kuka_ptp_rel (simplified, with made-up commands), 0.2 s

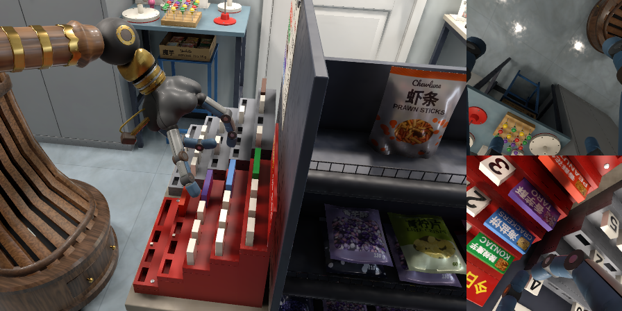R joints 44 83 -102 104 47 -58 -27, 827 -139 186, 59 14 -80, -19 98 3, 195, tips 0 -142 158, -10 0 161, 0 140 160, -46 0 180. L joints -9 100 80 117 -104 -94 -20, 427 614 403, 0 0 -100, 0 -100 0, 195, tips 0 110 179, 110 0 179, 0 -110 179, -110 0 179. Torso joints 382. Camera 1040 -727 665, -21 75 -62, 96 29 4

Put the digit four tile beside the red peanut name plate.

R: PTP_REL {A1 -5.40, A2 2.09, A3 1.83, A4 -4.90, A5 3.26, A6 -1.17, A7 -0.90}
R: SET_ring({ring_x 1.1, ring_y 0.0, ring_z -0.6})
L: PTP_REL {A1 0.03, A2 0.05, A3 -0.04, A4 -0.02, A5 -0.06, A6 -0.03, A7 -0.02}
